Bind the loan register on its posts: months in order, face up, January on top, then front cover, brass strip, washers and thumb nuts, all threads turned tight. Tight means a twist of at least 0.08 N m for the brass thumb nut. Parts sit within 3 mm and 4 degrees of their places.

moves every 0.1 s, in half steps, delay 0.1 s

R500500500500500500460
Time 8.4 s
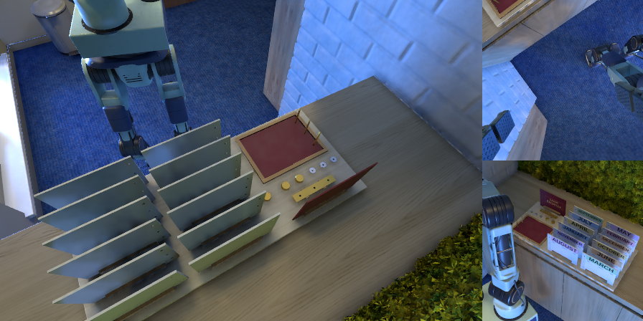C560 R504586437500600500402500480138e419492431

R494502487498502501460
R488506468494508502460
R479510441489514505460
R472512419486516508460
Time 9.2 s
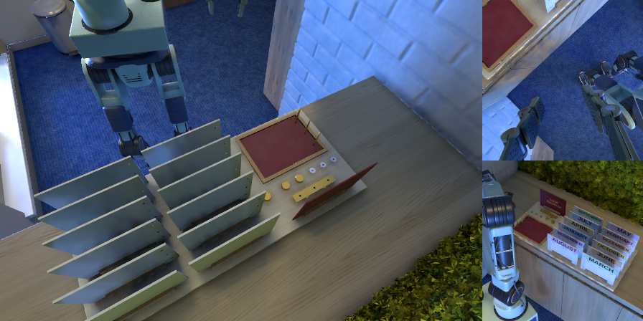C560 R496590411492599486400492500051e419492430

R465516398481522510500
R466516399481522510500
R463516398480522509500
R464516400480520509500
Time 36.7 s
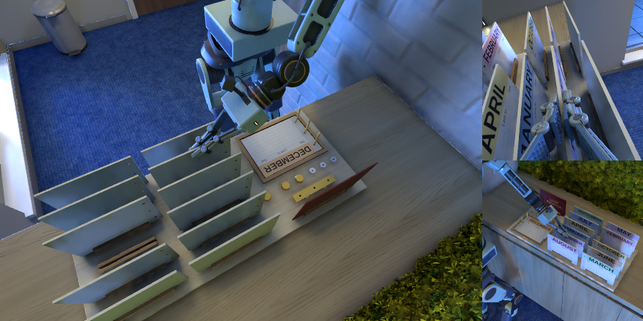C560 R481629331427555459452501588003e561528411

R509436505501500502500
R519420509504500505500
R530404513509500505500
R535396520511500506500
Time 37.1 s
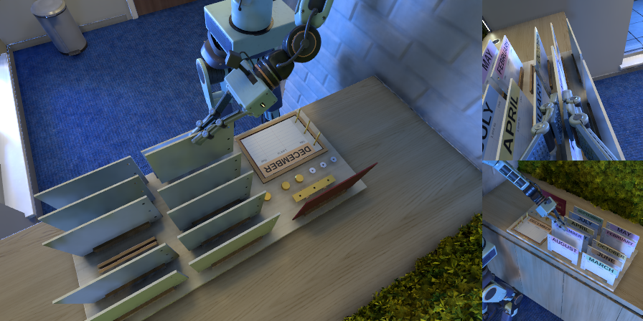C560 R484614333426555460452498587003e552517420

R537398521512500508500
R546406522518502512500
R553422523524502516500
R557460521528500519500
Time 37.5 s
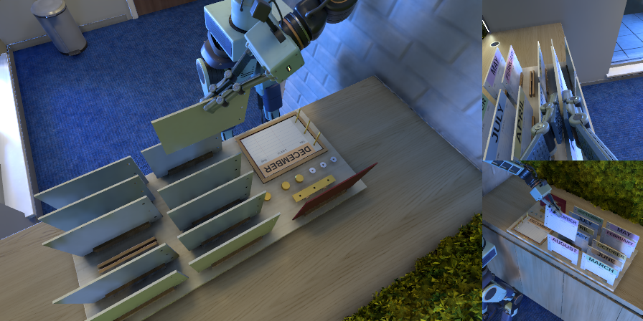C560 R493593338423555467452485586003e540506433

R556494519532500519500
R555518518533500521500
R553528517535500520500
R551530517535500520500
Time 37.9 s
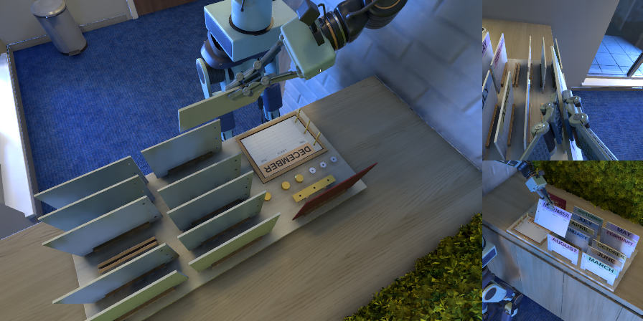C560 R503591343417551478455461581003e547510431

R553530517534500518500
R553530517532500519500
R551530517534500518500
R551530517534500518500
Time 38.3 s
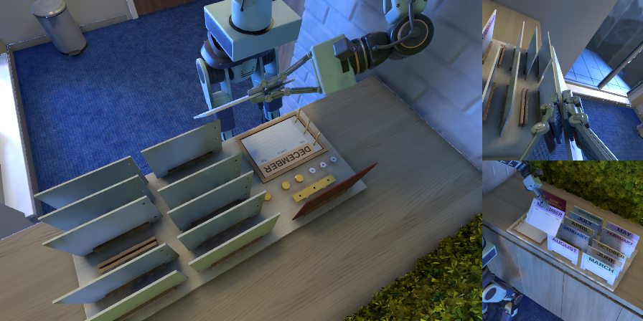C560 R516599347409540491464433565003e560519423

R551530517534500518500
R551530517534500518500
R551530517534500518500
R550530516532500519500
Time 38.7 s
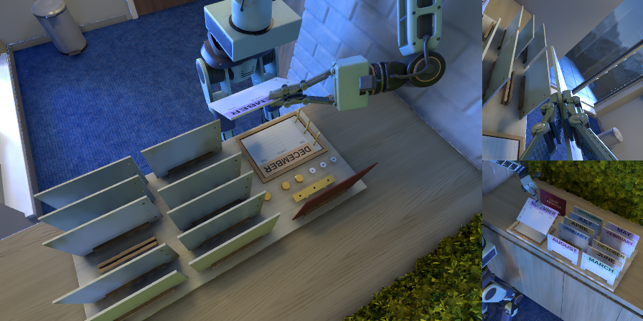C560 R528605351404528500475414545003e571531417

R552536515531500517500
R553554512533500516500
R551572508531500517500
R547590504527500517500
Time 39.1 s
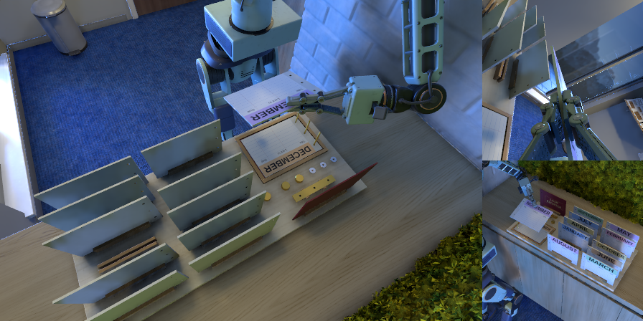C560 R540615354401514506487403523003e580546412

R540596498521500513500
R535600496519500509500e514610468
R531592496516500506500
R523566497511498504500
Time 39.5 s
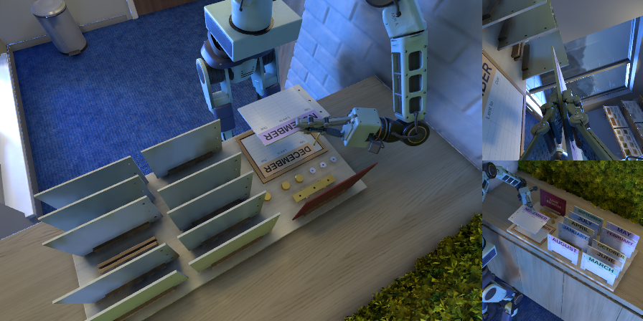C560 R549636354400503508497400507003e586571404

R514542498508498503500
R506522499
R504512498503500501500
R502506499
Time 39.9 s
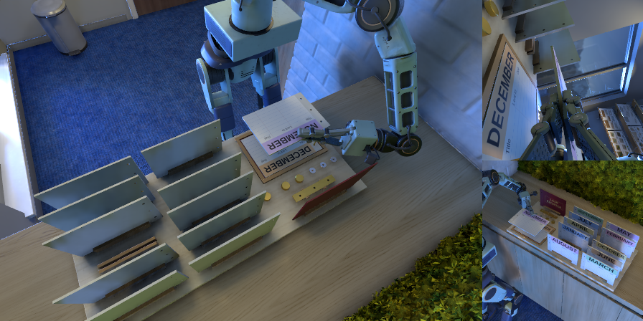C560 R552644354400500507500400502003e587584402

hold
R499500498
hold
R500500500
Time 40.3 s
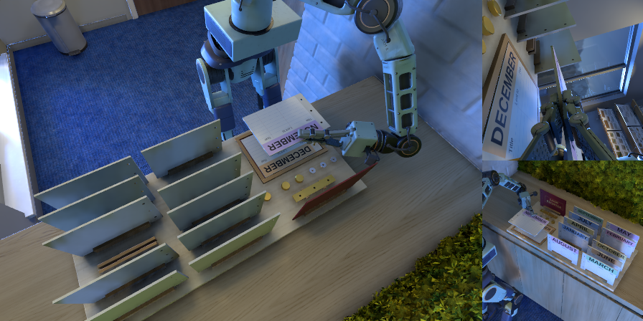C560 R552645354400500507500400501003e587585402

hold
R499500498
R499502487
R496506476
R494506472
R493504475501500502500
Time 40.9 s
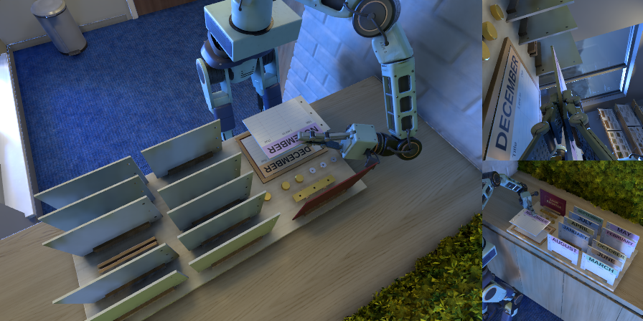C560 R552646351400500508500400501003e586588400

R495504483
R499506492
R502506499
R500508500
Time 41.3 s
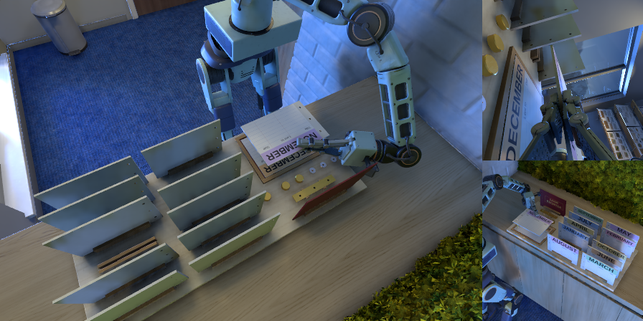C560 R551647347400500508500400501003e584591398

R500510500
R500512500
hold
R500506500
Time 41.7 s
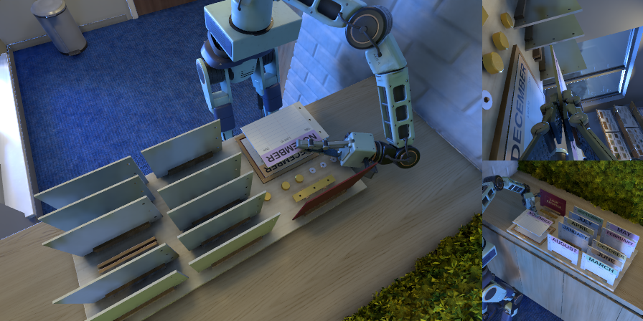C560 R551649347400499508501400499003e584593398

hold
hold
R500492500
R499482503
R500480511
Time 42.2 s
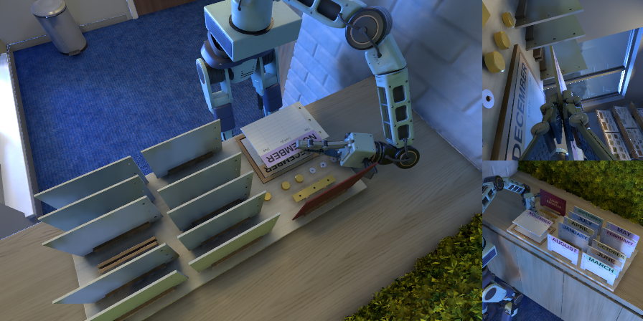C560 R551648347400499507501400499003e584593398

R503486518
R504494515
R501498508
R500498504
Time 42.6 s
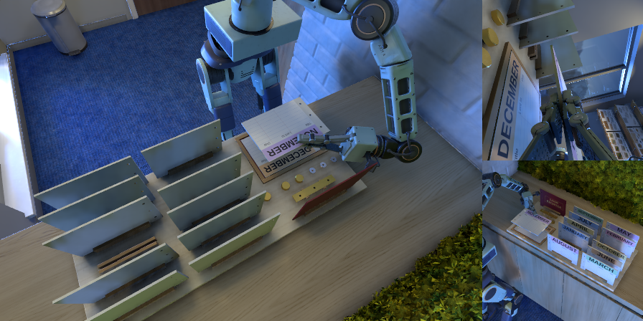C560 R551646350400500507500400501003e585588400

hold
hold
hold
R499504487500502500500
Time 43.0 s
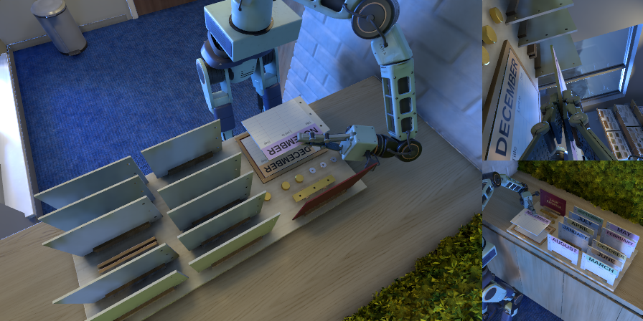C560 R551645350400500508500400501003e586587400

R498510479
R497510482501502502500
R499506492
R499506498
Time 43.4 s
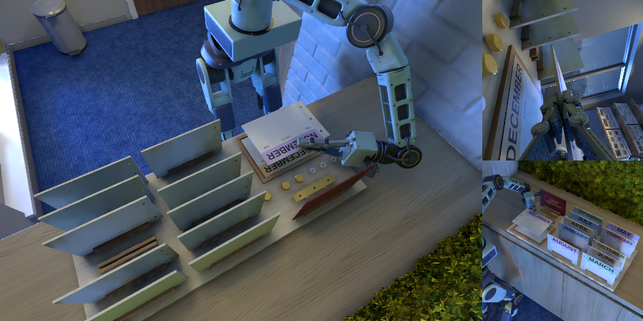C560 R551647347400499509501400501003e584592398

R500508500
R500510500
R500510500
R500506500
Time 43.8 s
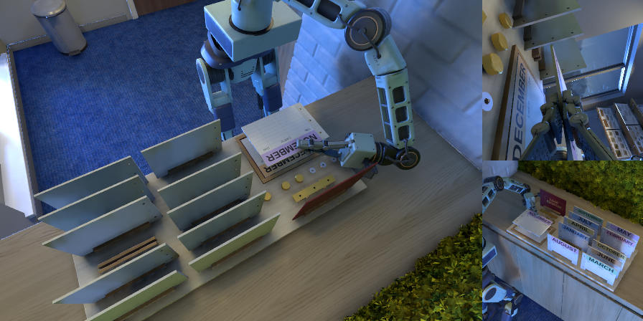C560 R551649347400499509501400501003e583594398

R500504500
hold
hold
hold
R500504500498500496500
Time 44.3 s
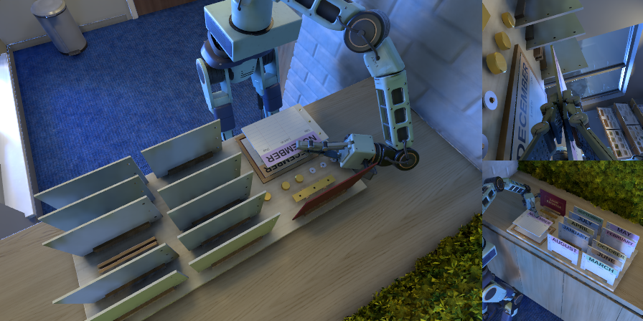C560 R551650347400499509501400501003e583595398

R500508500499500492500
R500510500501500491500
R500512500501500491500
R500512500499500492500
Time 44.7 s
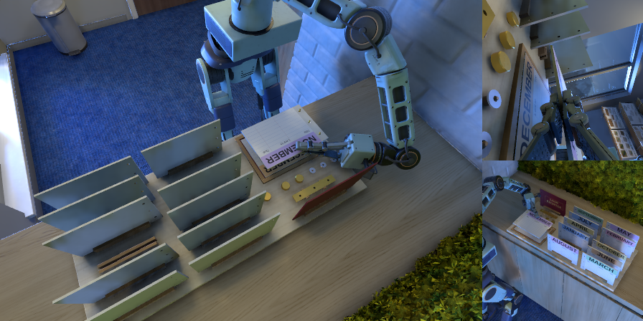C560 R551651347400504509496400501003e583593397

R503510501499500492500
R503510501499500492500
R500510500499500494510
R500506500500500496504
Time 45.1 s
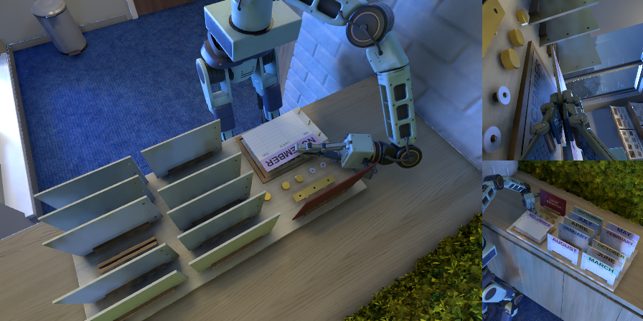C560 R551654347401510508490401502003e583591397

R500500500
hold
hold
R508504499498498496500
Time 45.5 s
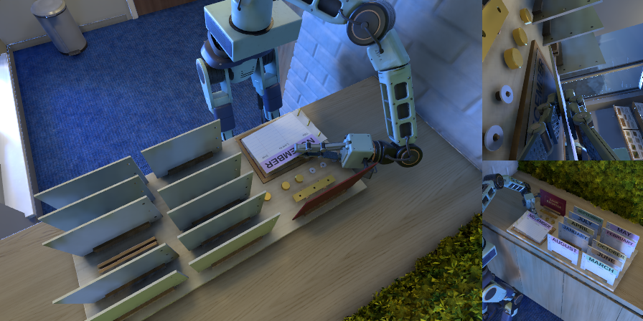C560 R551654347401512508488401502010e583590397

R515508496494496492500
R519508494493494488500
R517510495493494488500
R520510496494494487500
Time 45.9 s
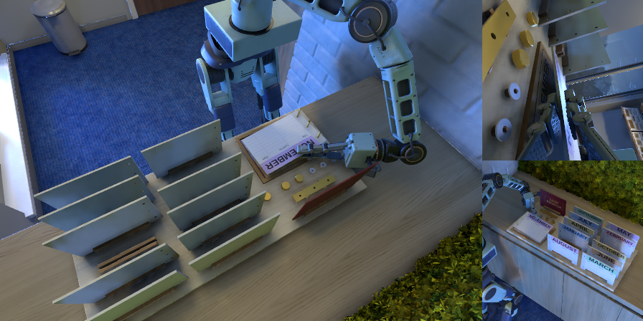C560 R554656346402518505482402505010e584588398

R522510495494494487500
R528506490493490490500
R532496488495490493500
R521470493491494493500
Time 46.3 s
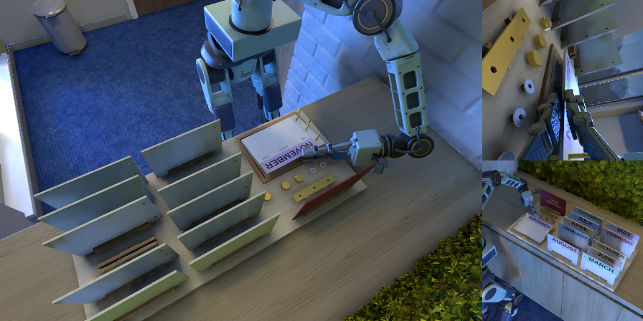C560 R558657345403526500474404508010e585584400

R503444501483498490500
R484422509475502487500
R469410509470506485516
R449416498468506486500e470382526
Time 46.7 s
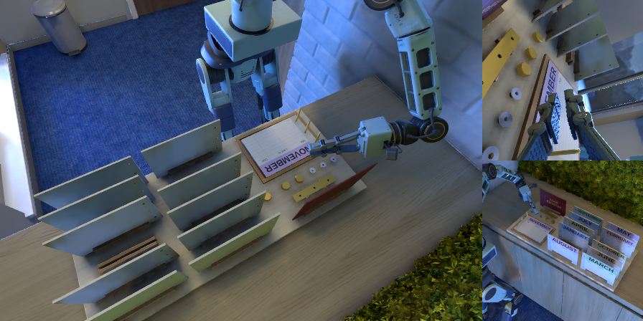C560 R561649344405532493468407517010e586569405

R430426484468506486500
R418446470470508487500
R412458462472508486500
R409464461473506488500
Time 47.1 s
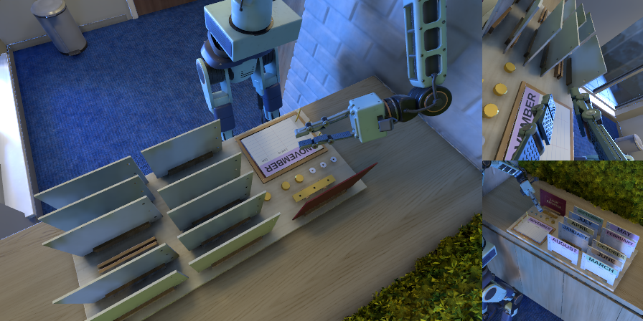C560 R548632343409541489458418539026e579546410

R408462459473504488500
R408464459473504488500
R408464459475506487500
R406464458473506488500
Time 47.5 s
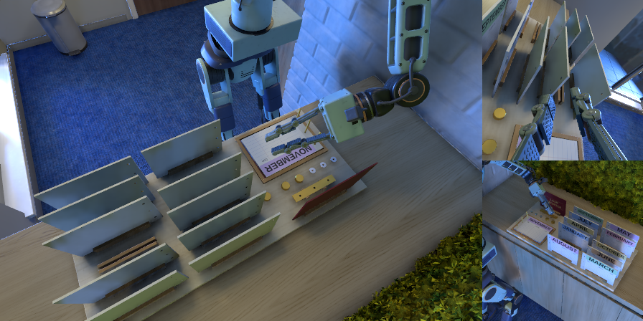C560 R526623332414548483452435559026e570535410

R407464460473506488500
R408464459473504488500
R409464461473504488500
R408464459473504488500
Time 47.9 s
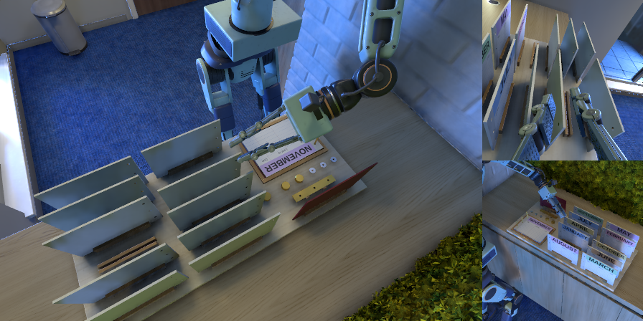C560 R505615323418552477450453573026e560527410

R406466458473504488500
R406476458473504488500
R406488458476504489500
R402506455478504490500
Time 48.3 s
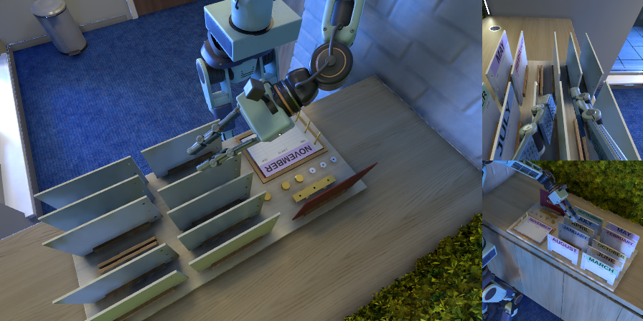C560 R487609315421554470449471581026e552523408

R405522456481502491500
R410536458484502494500e472532449
R410544458484502494500e469540442
R415548460484502494500
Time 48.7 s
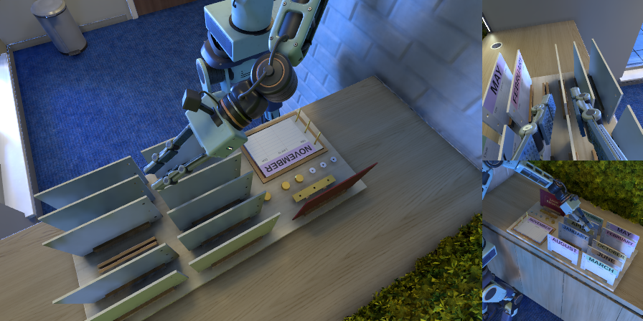C560 R463612304425555464451489586026e545528398

R421544464487500495500
R443532474491500495500
R464520483494500496500
R483512490
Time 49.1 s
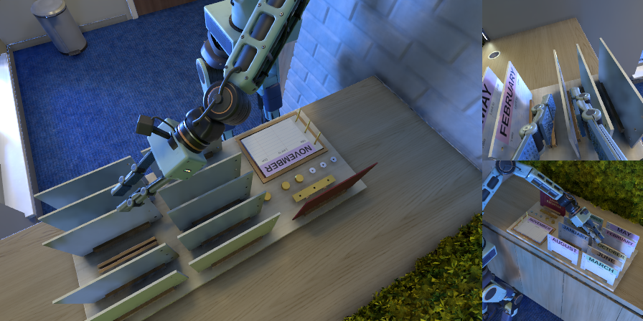C560 R447620297426555461452499588026e538536388

R491508495498500501500
R497502497498500501500
hold
R500500500
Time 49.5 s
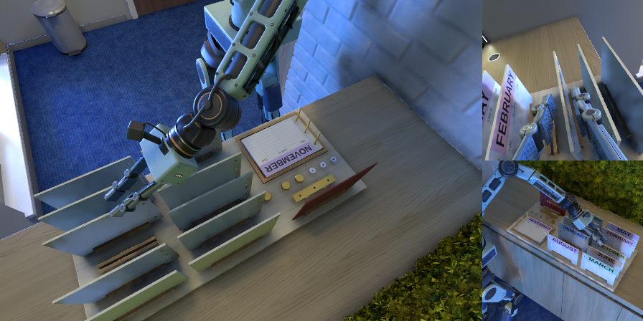C560 R444622295427555459452501588026e537539386

hold
R497502499
R488508492
R477516486
R471530482
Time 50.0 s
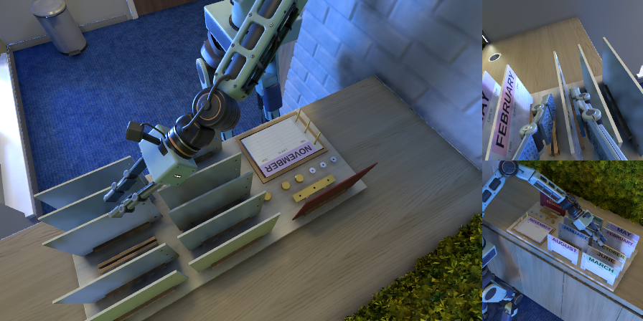C560 R443622294427555459452501588026e536540385

R469538483
R477536486
R483526492
R492512497
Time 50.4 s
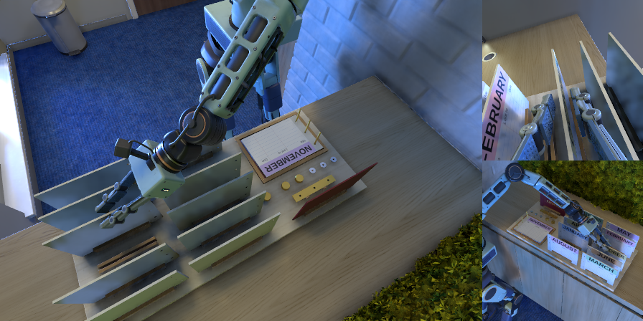C560 R437630291427555460452501588026e532546379

hold
R500500500
R500500500500500500474
hold
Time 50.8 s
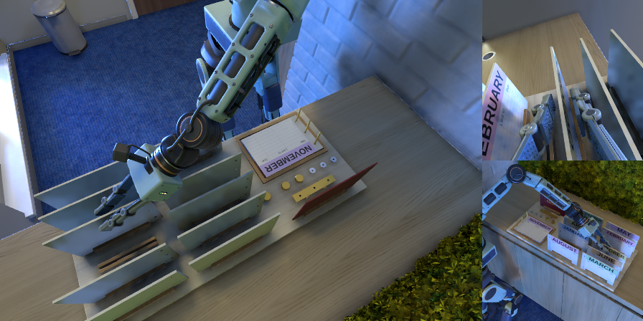C560 R436631290427555459452501588026e532548378

hold
hold
hold
hold
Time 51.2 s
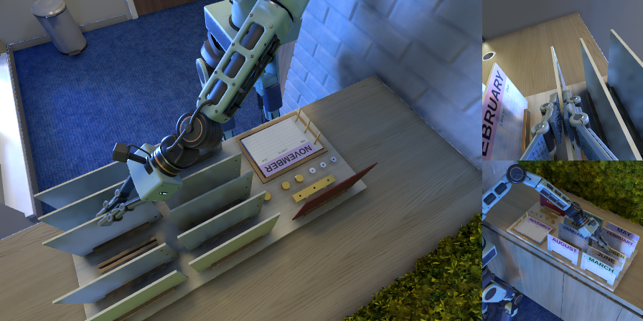C560 R436631290427555459452501588004e532548378

R500498500
R500482500
R500464500
R500448500
